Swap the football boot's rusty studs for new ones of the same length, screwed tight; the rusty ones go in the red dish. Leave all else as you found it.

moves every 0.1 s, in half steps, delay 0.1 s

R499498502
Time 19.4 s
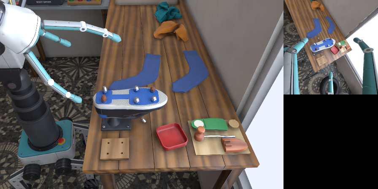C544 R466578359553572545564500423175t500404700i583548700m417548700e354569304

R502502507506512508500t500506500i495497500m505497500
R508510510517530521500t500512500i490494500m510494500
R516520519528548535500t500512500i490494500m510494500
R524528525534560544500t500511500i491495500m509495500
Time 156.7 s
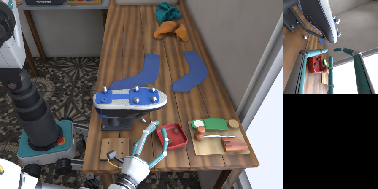C544 R515652366545497589567436463025t500480700i516509699m484510699e412593303

R498496501
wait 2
Rt500499500i502501501m498501501
Rt500482503i517510503m483509503
Rt500446502i547527502m453527502
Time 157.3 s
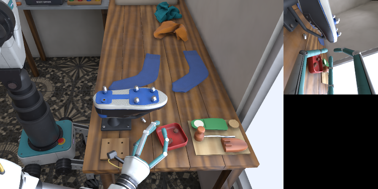C544 R515652366546496589567436463028t500479700i518510700m482511700e412593303

Rt500417491i573542490m427542490
Rt500423481i570540480m430541480
Rt500452481i544525480m456525480
Ri518511489m482510489
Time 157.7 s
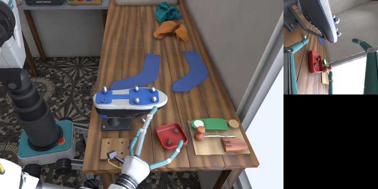C544 R515652366546496589567436463175t500386689i598556689m402557689e412593303

hold
hold
R501496521501504498500
R504496540
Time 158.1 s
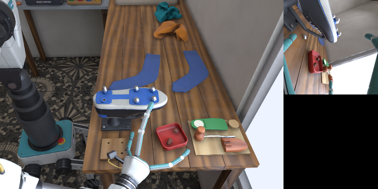C544 R515652366546497589567436463175t500375683i607562682m393562682e412593303

R505498557501506496500
R506500562
R508504562501504498500
R509506560
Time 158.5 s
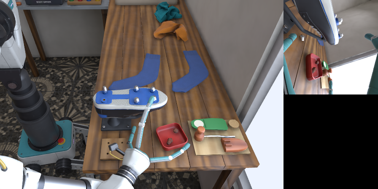C544 R516652373548495588565435461175t500375683i607562682m393562682e412593303

R509508558
R509508558e526516511
R508508556
R509506550
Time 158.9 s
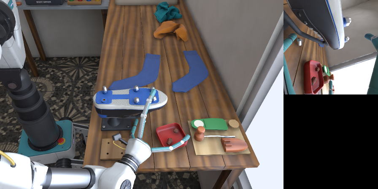C544 R518654384549495587564435460175t500375683i607562682m393562682e416596305

R503504534
hold
R498498506
hold
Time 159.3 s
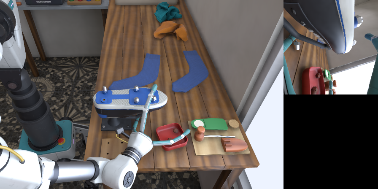C544 R520655389549495587564435460175t500375683i607562682m393562682e418597306

hold
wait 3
R498498491500512500500
R497498481501524498500
R495498474501532498500
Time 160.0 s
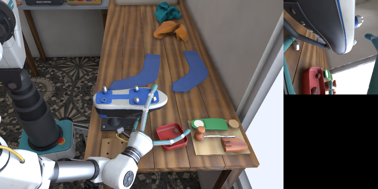C544 R520655389552495586563435458175t500375683i607562682m393562682e416596305

R490496475500534500500
R488498474500534500500
R485498477500534500500
R485498477500534500500
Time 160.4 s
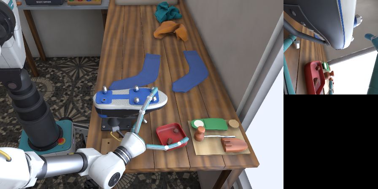C544 R520655384565494575555435448175t500375683i607562682m393562682e412593303

R485498477500534500500
R483496477498534499500
R481496478498534499500
R480498480499536502500
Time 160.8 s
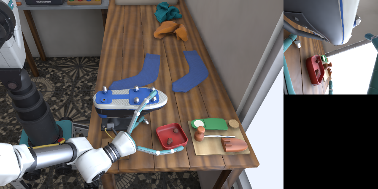C544 R518655378581494559541434437175t500375683i607562682m393562682e408589302

R480498480499536502500
R482498476500534500500
R485498471500532500500
R489498466500528500500
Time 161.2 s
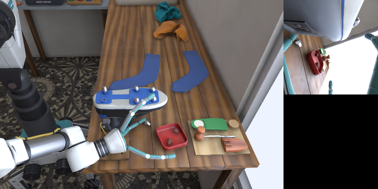C544 R516655373590495543530435430175t500375683i607562682m393562682e407588301

R491498464500526500500
R493498463500524500500
R495498465500520500500
R496496476500514500500
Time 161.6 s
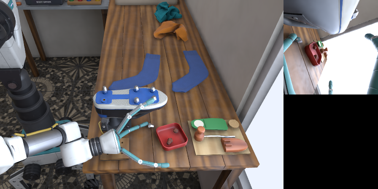C544 R515655365596495527517435426175t500375683i607562682m393562682e407588301

hold
hold
hold
hold
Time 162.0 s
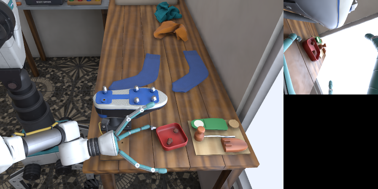C544 R515655363597495523514435426175t500375683i607562682m393562682e406588301

hold
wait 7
R483490493
R467482485
R456478478
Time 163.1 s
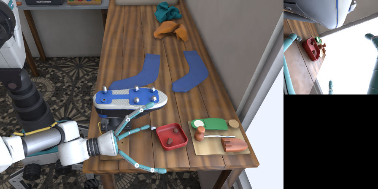C544 R514654362597495523514435425175t500375683i607562682m393562682e406587301

R456478478
R469484485
hold
hold
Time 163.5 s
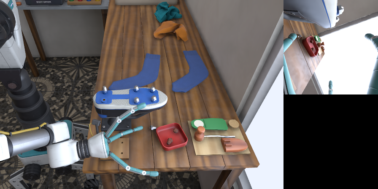C544 R508652358597495523514435425175t500375683i607562682m393562682e401582300

hold
hold
Rt500501501i499499501m501500501
Rt500508506i493496506m507497506
Rt500518512i485491512m515492512
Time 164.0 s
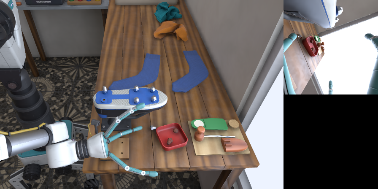C544 R507651358597495523514435425175t500376683i607562683m393562683e401582300

Rt500523513i480488514m520488514
Rt500519510i483490511m517490511
hold
hold
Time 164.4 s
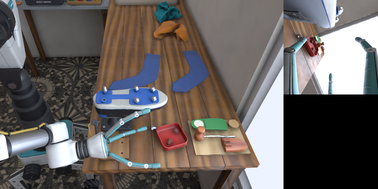C544 R508652358597495523514435425175t500403699i585549699m415549699e401582300

hold
hold
R498500506496496505500t500506500i495497500m505497500
R497504512495494511500t500511500i490494500m510494500
R495502509497494512500t500512500i490494500m510494500
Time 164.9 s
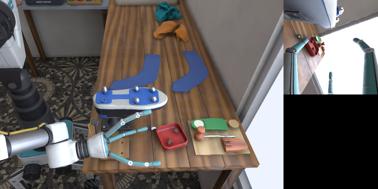C544 R508652359597496524516434426172t500408700i580546700m420546700e400581300

R496500507t500511500i490494500m510494500
Rt500511500i490494500m510494500
Rt500511500i490494500m510494500
Rt500511500i490494500m510494500
